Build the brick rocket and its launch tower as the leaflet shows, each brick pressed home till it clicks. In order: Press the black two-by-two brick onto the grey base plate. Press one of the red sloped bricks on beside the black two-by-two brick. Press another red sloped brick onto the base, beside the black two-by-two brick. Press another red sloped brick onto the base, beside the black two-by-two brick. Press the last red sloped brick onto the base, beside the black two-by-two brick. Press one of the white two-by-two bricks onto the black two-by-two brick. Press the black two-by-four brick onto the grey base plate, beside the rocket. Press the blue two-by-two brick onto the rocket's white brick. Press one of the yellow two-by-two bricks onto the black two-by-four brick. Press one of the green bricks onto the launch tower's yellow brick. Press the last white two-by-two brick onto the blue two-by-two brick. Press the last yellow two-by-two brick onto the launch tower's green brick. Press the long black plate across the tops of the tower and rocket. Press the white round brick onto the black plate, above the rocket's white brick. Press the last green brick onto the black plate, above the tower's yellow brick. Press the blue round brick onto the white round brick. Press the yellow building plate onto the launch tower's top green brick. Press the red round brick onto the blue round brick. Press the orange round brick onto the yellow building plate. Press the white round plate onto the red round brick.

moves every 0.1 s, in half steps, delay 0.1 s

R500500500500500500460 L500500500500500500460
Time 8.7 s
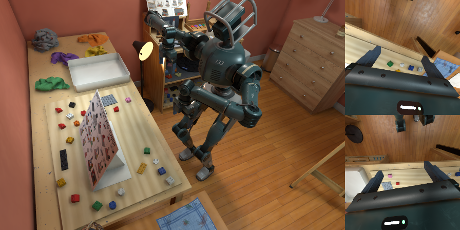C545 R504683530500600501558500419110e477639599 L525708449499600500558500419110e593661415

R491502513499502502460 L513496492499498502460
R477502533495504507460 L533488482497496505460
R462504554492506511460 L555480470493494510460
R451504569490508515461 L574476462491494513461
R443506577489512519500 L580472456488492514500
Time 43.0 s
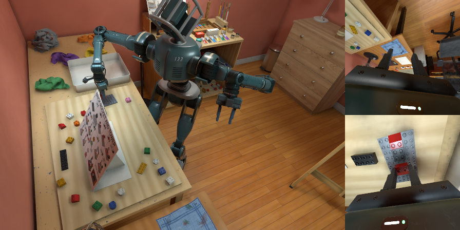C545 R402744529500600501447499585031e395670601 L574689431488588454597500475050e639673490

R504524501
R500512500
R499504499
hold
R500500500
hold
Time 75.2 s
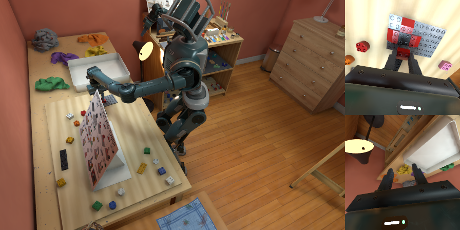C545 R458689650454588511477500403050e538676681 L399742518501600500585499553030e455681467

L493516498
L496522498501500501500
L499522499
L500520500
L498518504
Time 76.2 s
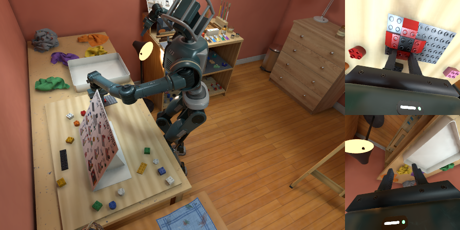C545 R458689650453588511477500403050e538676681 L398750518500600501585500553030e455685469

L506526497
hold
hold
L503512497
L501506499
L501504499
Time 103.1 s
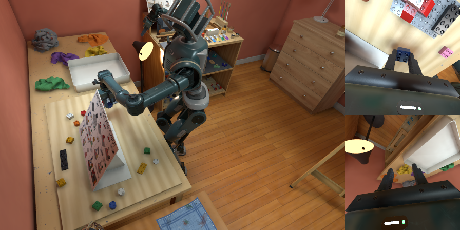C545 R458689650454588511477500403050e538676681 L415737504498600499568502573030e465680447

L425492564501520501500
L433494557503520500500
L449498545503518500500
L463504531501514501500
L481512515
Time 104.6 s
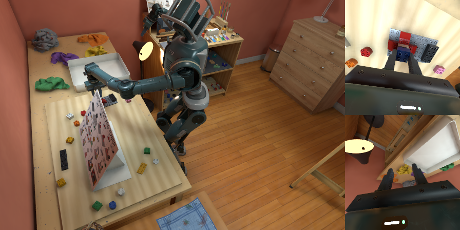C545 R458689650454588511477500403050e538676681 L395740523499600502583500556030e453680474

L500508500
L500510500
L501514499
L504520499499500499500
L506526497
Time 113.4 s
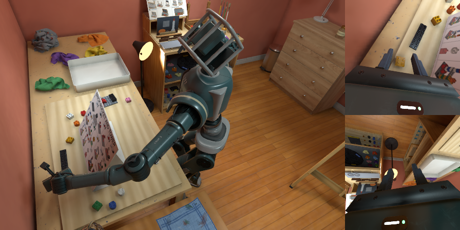C545 R528689595462588529439500421050e614676590 L380740382454570555577500564050e478682361

hold
hold
hold
hold
L506510502
L512524503499500502495
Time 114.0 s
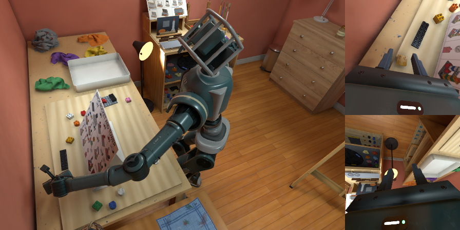C545 R528689595462588529439500421050e614676590 L380742381454569555576500565050e477684362

L510538502
L504544500500500500493
L500534500
L500516500
L500506500
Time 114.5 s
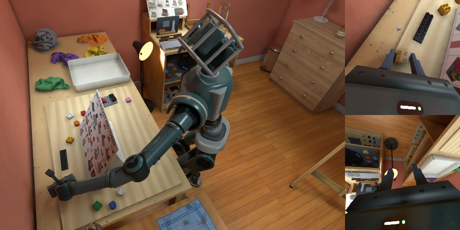C545 R528689595462588529439500421050e614676590 L381751381453569555576500564041e477687363

hold
hold
L500500500500500500460
hold
hold
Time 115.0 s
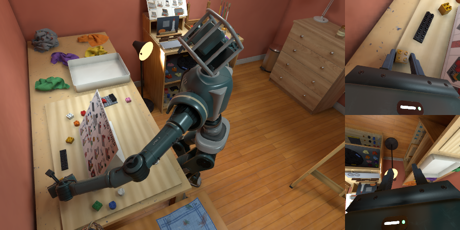C545 R528689595462588529439500421050e614676590 L381752381453569555576500565034e477687363

hold
hold
hold
L502484501498506499500
L503466503497512497500
L509446515496522494500
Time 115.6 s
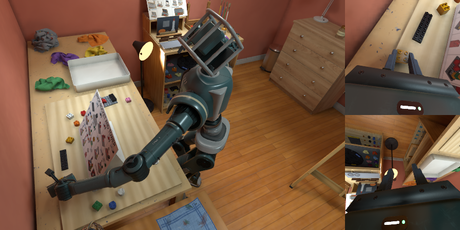C545 R528689595462588529439500421050e614676590 L382749381455570556578500562031e477687363

L519432527495530491500
L526418537493530491500
L529410545492526492500
L533408551494522493500
L534408553497518492500
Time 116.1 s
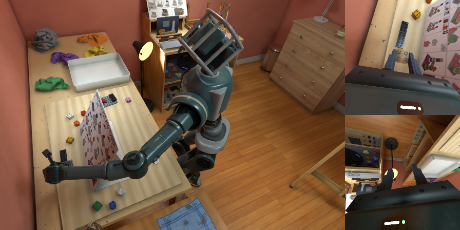C545 R528689595462588529439500421050e614676590 L388728390475576560591498542030e476679362

L535410556499516493500
L538414559498514495500
L539418562498512495500
L541418563498510495500e502478494
L544422566498510495500
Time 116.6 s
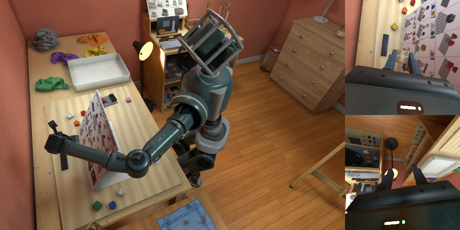C545 R528689595462588529439500421050e614676590 L398705406486579560595494530030e479673359

L547426569498508495500
L550432573498506495500
L552436573500506496500
L555442577500506496500
L556450579499504497500
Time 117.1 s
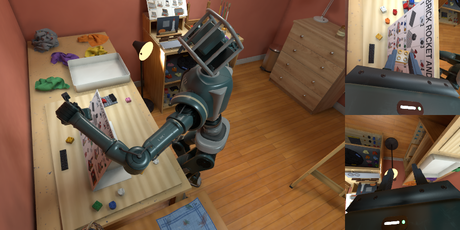C545 R528689595462588529439500421050e614676590 L412685425493581559597491524030e477669360

L561460582499502497500
L565470583499500497500
L568486582
L568500582498498499500
L567520578500496500500e492496510
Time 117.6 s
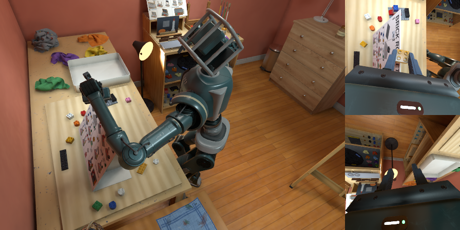C545 R528689595462588529439500421050e614676590 L429678448495582557597490524030e473668363

L567540573500492500500
L562562558501490503500
L551580543501490503500
L539594525503488503500
L528604510502486505500
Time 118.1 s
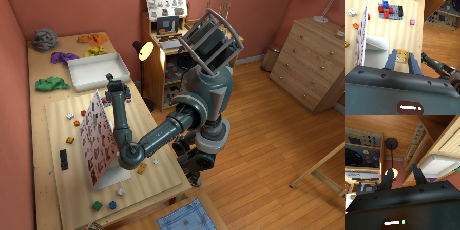C545 R528689595462588529439500421050e614676590 L445693464488582556595492532030e472669364

L518606492504488506500
L507604479506488507500
L496602468505486509500
L489598459507486509500
L482588454509486510500
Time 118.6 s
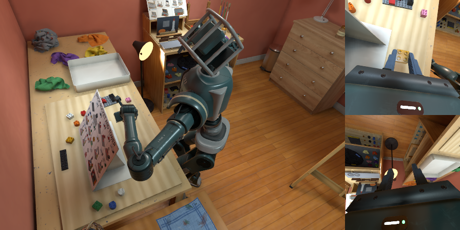C545 R528689595462588529439500421050e614676590 L447722460476578558590496543030e482673357

L479574452511488511500
L482552464511490511500
L491530481511492511500
L496512494
L499502497
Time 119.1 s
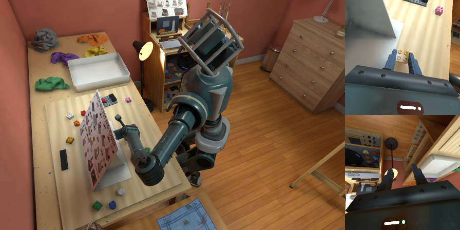C545 R528689595462588529439500421050e614676590 L444737451463569562586500551030e490671352

hold
hold
B500499501
B501495510
B504487527
B506479543
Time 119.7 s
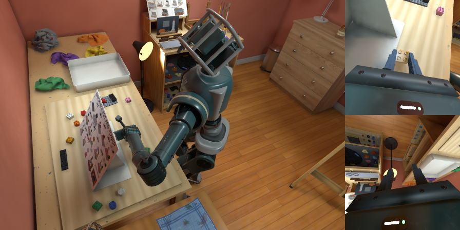C545 R526689595462588528441500420050e613676591 L444737450462569561585500553030e492671352

B507475552
B507474553
B506478546
B504485532
B502494514
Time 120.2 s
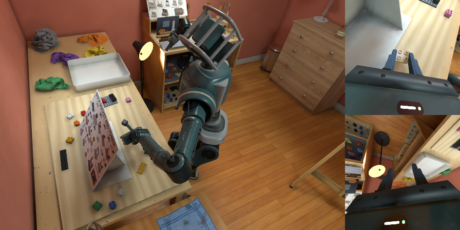C545 R504689600457588521456500410050e591676612 L450737442451569553574500567030e515671354

hold
hold
hold
hold
hold
E498500
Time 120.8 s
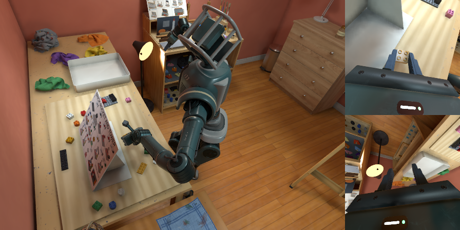C545 R503689600457588520457500410050e588676614 L451737442451569553573500568030e518671355

E483500
E453500
E419500
E391500
E377500
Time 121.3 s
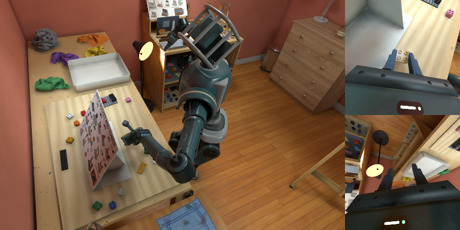C545 R503689600457588520457500410050e588676614 L451737442451569553573500568030e518671355

E379500
E399500
E432500
hold
hold
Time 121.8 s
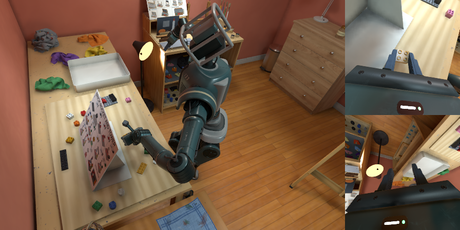C545 R503689600457588520457500410050e588676614 L451737442451569553573500568030e518671355

hold
hold
hold
hold
L489498527505504503500
L476496556507508507500
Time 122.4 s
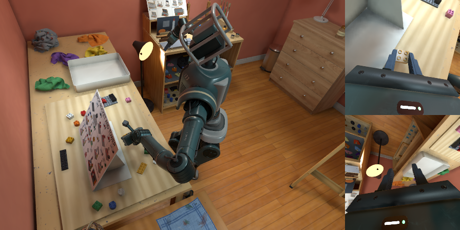C545 R503689600457588520457500410050e588676614 L451737442451569553573500568030e518671355

L467500582510510508500
L464506597510510508500
L463512605508508509500
L465512605505506507500
L465512605505504507500e428564569
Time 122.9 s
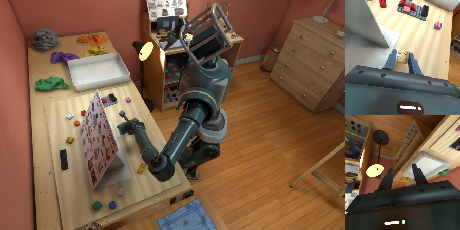C545 R503689600457588521457500410050e588676614 L441738467451561563579500561030e501686364

L465514605505502505500e433558576
L465514605505502505500e442556580
L465514605505504505500e449550585
L465512605505502505500e454544588
L465508605503502504500
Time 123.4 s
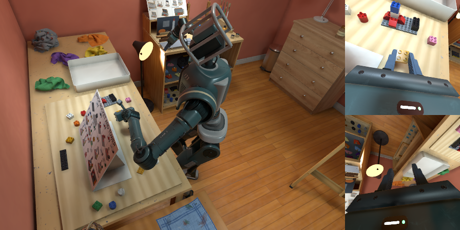C545 R503689600457588521457500410050e588676614 L432742496450555567581501559030e483702385

L465504603
L461496601
L456486598498500498500e457490602
L453478593493500495500e455468602
L452480587486502490500e457450606
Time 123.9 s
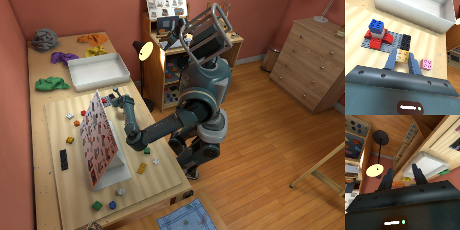C545 R503689600457588521457500410050e588676614 L421741524451555567581501558030e472706412

L456486576483504485500
L469496551483504487500
L483504530486504490500
L492514512493502495500
L498518502
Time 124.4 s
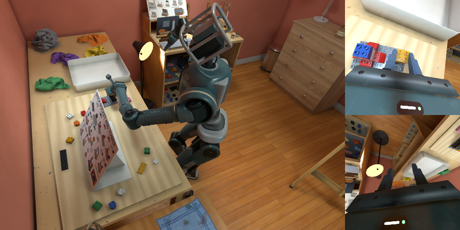C545 R503689600457588521457500410050e588676614 L413739539460569561583500555030e464695435

L500514498
hold
hold
hold
L503502495
L505502493
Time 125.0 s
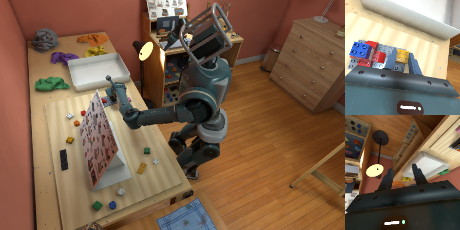C545 R503689600457588520457500410050e588676614 L413741539460569560583500555030e465696437

L505502493
L503502493
L501506496
L500508500
L500508502
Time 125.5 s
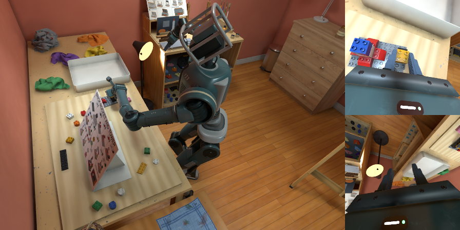C545 R503689600457588520457500410050e588676614 L414743537460569560583500555030e465697435

L500508500502502500500
L500510500
L500514498500500498500
L500520498495498497500
L501528496
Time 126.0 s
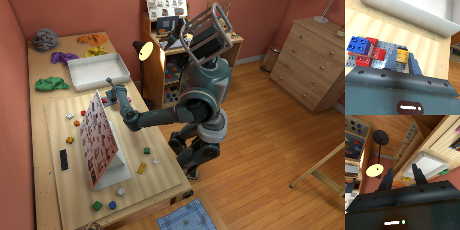C545 R503689600457588521457500410050e588676614 L414744538460568561584499555030e465698435

L501526496495498497500
L501522496
L502514498497500496500
L500504498500500498500
L500502498
hold
